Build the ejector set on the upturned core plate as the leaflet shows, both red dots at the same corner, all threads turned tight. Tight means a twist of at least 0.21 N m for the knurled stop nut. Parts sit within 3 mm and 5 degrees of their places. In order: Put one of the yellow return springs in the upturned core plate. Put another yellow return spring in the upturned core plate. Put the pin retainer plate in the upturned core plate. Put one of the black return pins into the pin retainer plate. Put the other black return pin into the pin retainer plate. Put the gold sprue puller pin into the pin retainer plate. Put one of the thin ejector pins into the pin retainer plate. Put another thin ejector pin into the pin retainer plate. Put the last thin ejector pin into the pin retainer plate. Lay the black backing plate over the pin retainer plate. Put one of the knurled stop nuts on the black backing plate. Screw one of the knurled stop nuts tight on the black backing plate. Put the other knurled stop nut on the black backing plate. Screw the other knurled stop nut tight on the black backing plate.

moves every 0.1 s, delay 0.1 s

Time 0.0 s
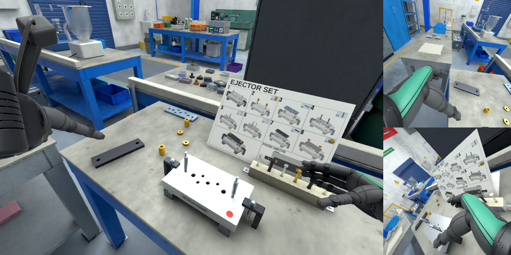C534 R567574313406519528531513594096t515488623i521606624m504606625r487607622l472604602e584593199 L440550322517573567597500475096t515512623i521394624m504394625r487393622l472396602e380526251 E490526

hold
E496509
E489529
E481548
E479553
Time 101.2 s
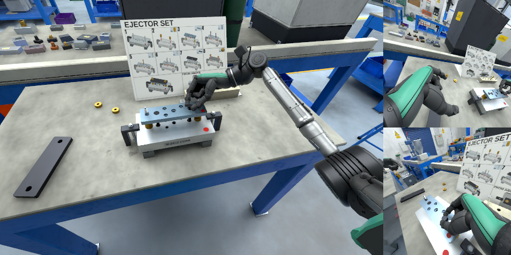C547 R503584358445566448431500572004t517532624i517557625m507545563r490542556l478541551e580576292 L389561320579554528533500406053t515500624i515407626m506456574r490460566l478461560e372532200 E485539

hold
Rt500508498i500493498
Rt499500500i500499500
Rt500499500i500501500
Rt500499500i500501500
Rt500498500i500502500
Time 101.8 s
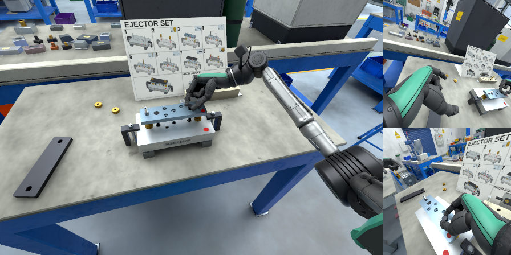C547 R503584358445566448431500572006t517530624i517559626m507545563r490542556l478541551e580576292 L389561320579554528533500406053t515500624i515407626m506456574r490460566l478461560e372532200 E485539

Rt500497500i500503500
Rt499493500i499510500m500499504r500500503l500499502
Rt498493500i498511500r500499504l500498505
Rt497494500i498510499m500498505r500497504l500499504
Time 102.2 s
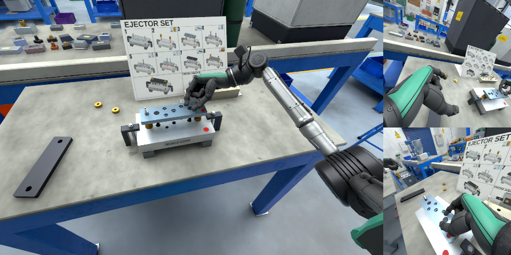C547 R503584358445566448431500572013t517526624i516564625m507544565r490542558l478541552e580576292 L389561320579554528533500406053t515500624i515407626m506456574r490460566l478461560e372532200 E485539

Rt498496500i499507499m499500506r500499505
Rt498497500i499504500m499500506r500499505l501500502
Rt499502500m500501505r500500505l501499504
Rt500509499i501493500m500500502r500500501l501499502
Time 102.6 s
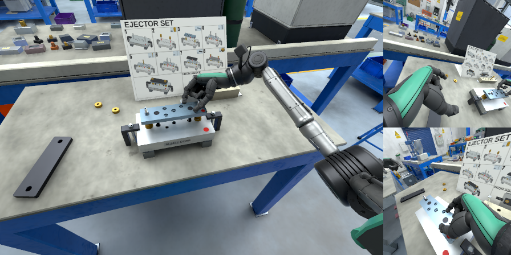C547 R503584358445566448431500572020t516522624i515572625m506543572r490540564l478540557e580576292 L389561320579554528533500406053t515500624i515407626m506456574r490460566l478461560e372532200 E485539

Rt500515497i502487498m500500497r500500497l500500498
R500493500t500516496i502485497r500500497l501500497
R500478500t500511497i501489497m500500497r500500497
R501462500500503500500t499490502i499508502m500500502r500500502l500500503
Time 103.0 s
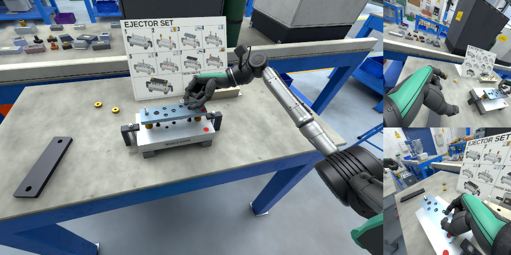C547 R502582357446566448431500572000t516537621i517558623m506543570r490540563l479539556e580574293 L389561320579554528533500406053t515500624i515407626m506456574r490460566l478461560e372532200 E485539

R501451500500507500500t499486504i498511503m500500505r500500502
R503444502500512500500t499488503r500500502
R508444508500515500500t500496501r500500502e514480506
R516455519500519500500
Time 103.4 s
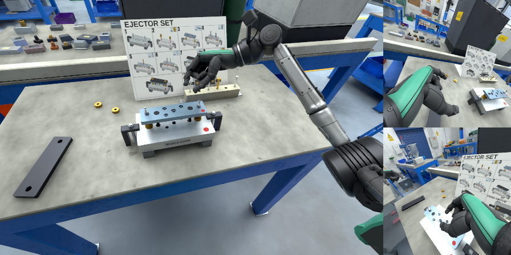C547 R504558359438566458443500582015t515526625i515568625m506543574r490540565l478539559e584568296 L389561320579554528533500406053t515500624i515407626m506456574r490460566l478461560e372532200 E485539

R525473532500522500500
R532488542500524500500
R534497546500524500500
R534500546500524500500
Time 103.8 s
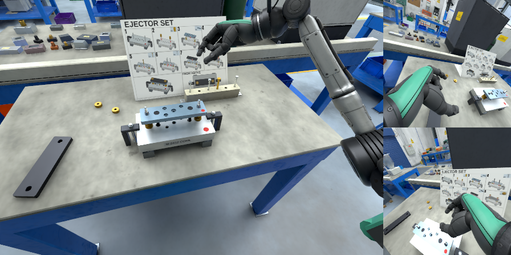C547 R514550374428566478470500596015t515525625i515568625m506543574r490540566l478539559e589562296 L389560320579554528533500406053t515500624i515407626m506456574r490460566l478461560e372532200 E485539

R534501546500524500500
R534502546500525499500
R533505546500525499500
R529517540501525499500
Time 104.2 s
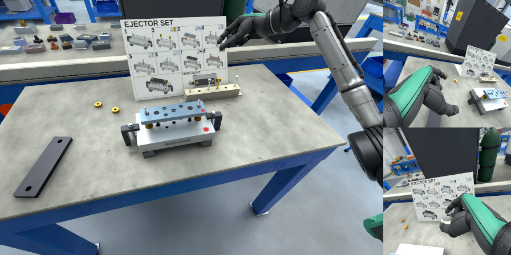C547 R529550394425566504506501600015t515525625i515568625m506543575r490540566l478539559e589559297 L389560320579554528533500406053t515500624i515407626m506456574r490460566l478461560e372532200 E485539

R523534531501524499500
R515549519500521500500
R506557507500517500500
R500560500500513500500
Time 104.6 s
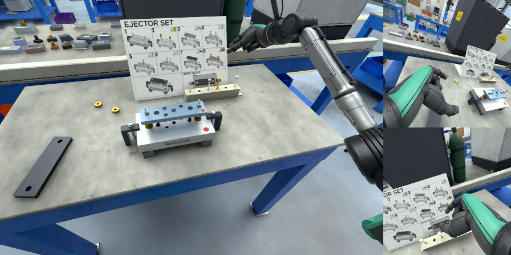C547 R539565407430565528538500593015t515525625i515568625m506543575r490540566l478539559e589566294 L389560320579554528533500406053t515500624i515407626m506456574r490460566l478461560e372532200 E485539

R498559498500512500500
R498546498500509500500e496517489
R499523499500505499500
R501506499
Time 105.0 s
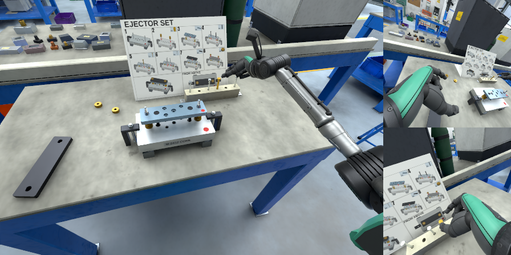C547 R538587407435565538551500586015t515525625i515568625m506543575r490540566l478539559e588573289 L389560320579554528533500406053t515500624i515407626m506456574r490460566l478461560e372532200 E485539

R500502499
R500501500500500500500
R500500500
hold
